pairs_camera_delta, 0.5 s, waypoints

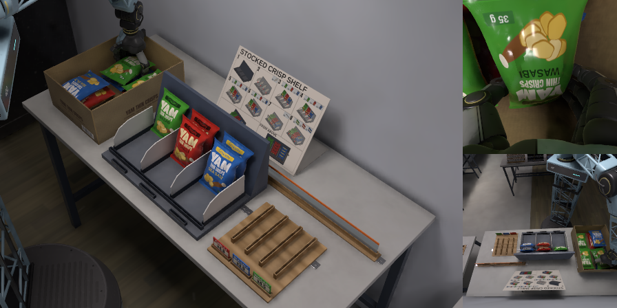R -394 -361 2353, -7 61 79, -70 -59 40, 102, tips 0 -64 176, 30 61 178, 0 62 178, -30 61 178. Base. Camera 1472, 0 -70 -72

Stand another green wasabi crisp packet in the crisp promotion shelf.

position x=-2 y=-4 z=-1 grip=-17 thumb thumb_x=+0 thumb_y=+7 thumb_z=+0 index index_x=+0 index_y=-8 index_z=+0 middle middle_x=+0 middle_y=-9 middle_z=+0 ring ring_x=+0 ring_y=-7 ring_z=+0 | base forward=+0 left=+0 turn_left=+0.0
